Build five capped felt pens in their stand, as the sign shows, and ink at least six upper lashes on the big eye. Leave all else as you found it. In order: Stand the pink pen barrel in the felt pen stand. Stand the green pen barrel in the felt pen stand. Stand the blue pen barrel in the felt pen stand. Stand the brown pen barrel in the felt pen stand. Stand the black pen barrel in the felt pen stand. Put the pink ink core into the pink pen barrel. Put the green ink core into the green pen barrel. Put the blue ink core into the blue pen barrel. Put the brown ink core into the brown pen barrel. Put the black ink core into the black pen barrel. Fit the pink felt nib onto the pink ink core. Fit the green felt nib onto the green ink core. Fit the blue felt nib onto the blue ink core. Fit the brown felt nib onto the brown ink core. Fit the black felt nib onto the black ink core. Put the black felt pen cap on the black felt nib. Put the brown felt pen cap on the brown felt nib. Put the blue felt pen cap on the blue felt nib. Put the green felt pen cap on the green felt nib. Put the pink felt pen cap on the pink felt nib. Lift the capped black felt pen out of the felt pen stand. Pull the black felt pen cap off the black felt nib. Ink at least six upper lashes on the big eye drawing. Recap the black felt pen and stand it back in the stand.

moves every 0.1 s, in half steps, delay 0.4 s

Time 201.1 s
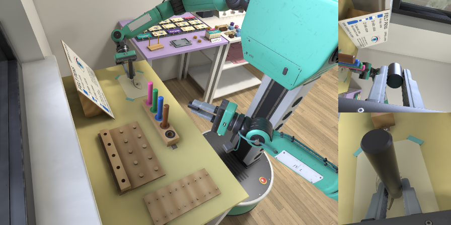C546 R462673477536564432412501453022e520600548 L528618373411500546500400500022e658639306

R502488499
R511478507503500503500
R520474519507500504500
R534478536513500509500
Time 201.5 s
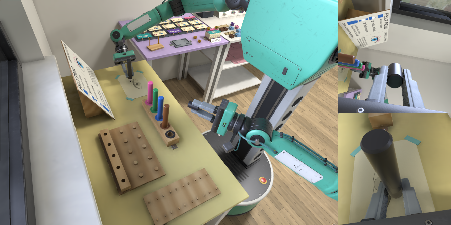C546 R460673477536564432412500453022e520601547 L528618373411500546500400500022e658639306

R547488546517500509500
R544492541517500508500
R532494530512500505500
R517496516
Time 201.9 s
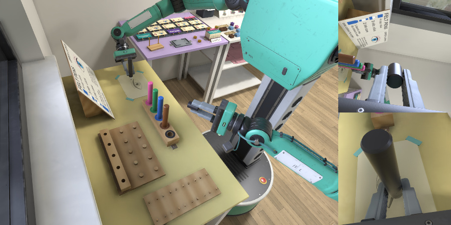C546 R462670478535566434411500454022e521596551 L528618373411500546500400500022e658639306

R506498505502500501500
hold
hold
R511484482498504492500
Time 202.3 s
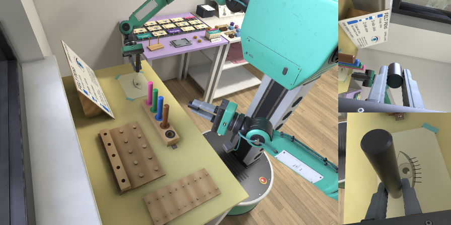C546 R470669487530575442411500454022e522577557 L528618373411500546500400500022e658639306

R520468463497508484500
R527456444499512475500
R529448431498516471500
R532444426497518468500
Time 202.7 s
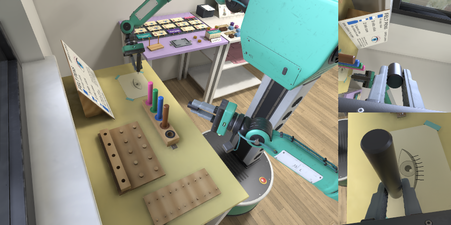C546 R470669487530576443411500454022e522576557 L528618373411500546499400500022e658639306

R532444426497518468500e494514493
R532448426497518468500
R532448426497518468500
R531450428497518468500
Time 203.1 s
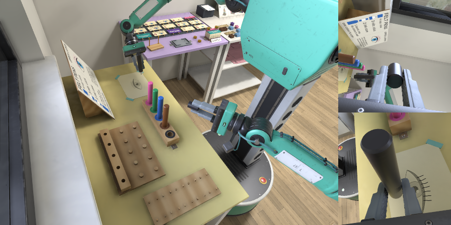C546 R475661476537570439409514462022e522577557 L528618373411500546500400500022e658639306

R530450426497518468500
R530452426497518468500
R530452426497518468500
R530454426496518466500
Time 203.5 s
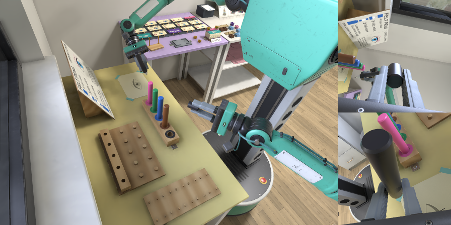C546 R482649460544558432411536473022e521580556 L528618373411500546499400500022e658639306

R530456424496518466500
R530460426497518468500e492532481
R530460424497518468500e489532478
R528464427497518468500
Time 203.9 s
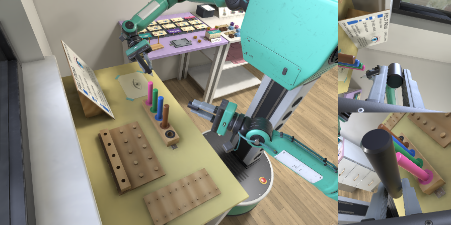C546 R488639444547546425419557484022e520587553 L528618373411500546500400500022e658639306

R528468425497518468500
R528470427497518468500
R528474427497518470500
R528478425497518470500
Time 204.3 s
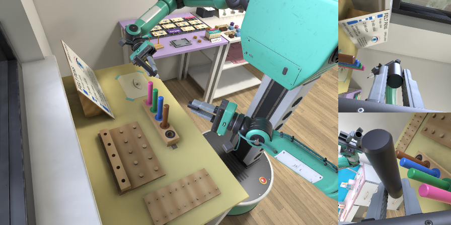C546 R493631428547532417435575492022e518594549 L528618373411500546500400500022e658639306

R526482426497518468500e490540465
R524484428497520468500e490536465
R526486427497520468500e491538461
R526486427497518468500
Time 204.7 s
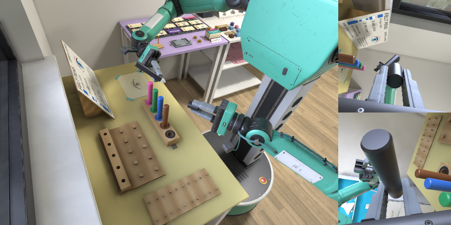C546 R499625412541519411455589498022e517603544 L528618373411500546499400500022e658639306

R526486432497516470500
R528488440498514473500
R529490452499512482500
R533494463499508490500
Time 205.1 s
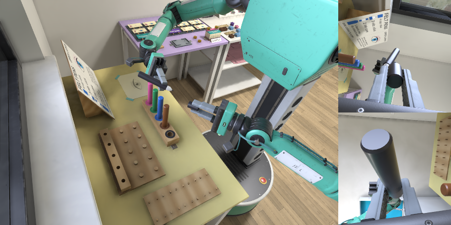C546 R504621395532508406478598500022e515611536 L528618373411500546499400500022e658639306

R531496476498504494500
R519496488
hold
R502500501
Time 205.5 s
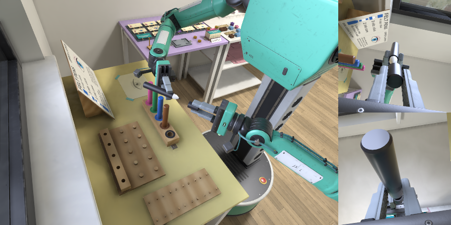C546 R510619382523501403497600500022e512618528 L528618373411500546500400500022e658639306

hold
hold
hold
hold
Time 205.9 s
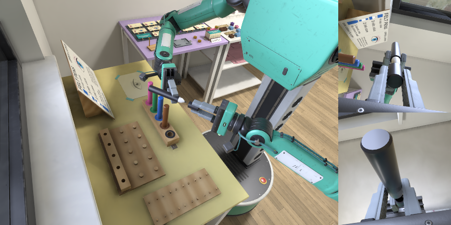C546 R514619378521499402500600499022e511619525 L528618373411500546500400500022e658639306

R501500502
hold
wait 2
R513498494
R524498489
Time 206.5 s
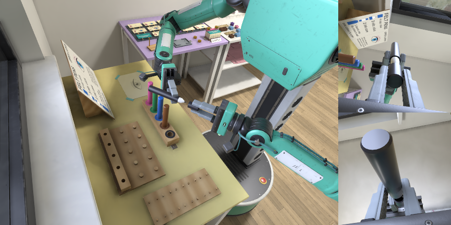C546 R514619379521499402500600499022e512619525 L528618373411500546500400500022e658639306

R528498488
R530498487
R530496487
R528498488
R528498488
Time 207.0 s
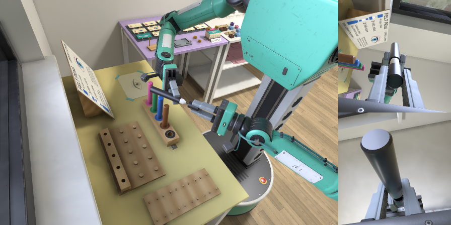C546 R516619377521499402500600499022e511619524 L528618373411500546500400500022e658639306

R526498488
R532496488
R534496488
R530498487
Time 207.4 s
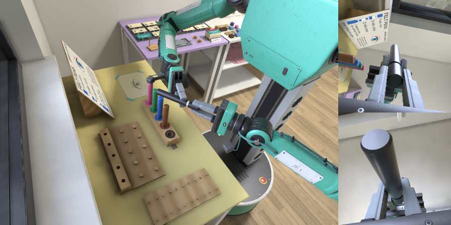C546 R521619374521499402500600499022e509619521 L529618373411500546500400500022e658639306

R526498490
hold
hold
R506496500
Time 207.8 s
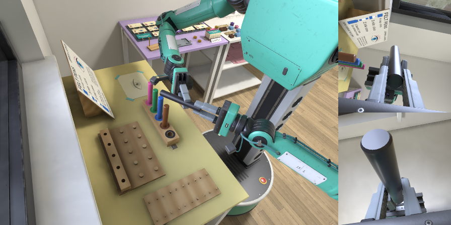C546 R524619373519500402500600500022e506617520 L530618372411500546500400500022e660637304

R492496507
R492498507500496500500
R497498503500498500523
hold
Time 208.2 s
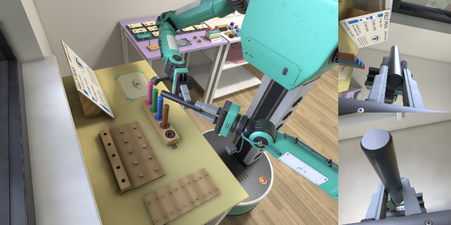C546 R524619373519500402500600500022e506617520 L531618372411500546500400500022e660637304

hold
hold
R502498506
R499498523
